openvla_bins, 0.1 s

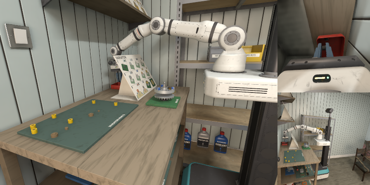R -149 -96 1156, 10 97 24, -92 0 39, 13. Base. Camera 1117, -2 -97 -26

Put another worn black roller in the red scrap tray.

131 125 139 128 127 131 27 128 128 128
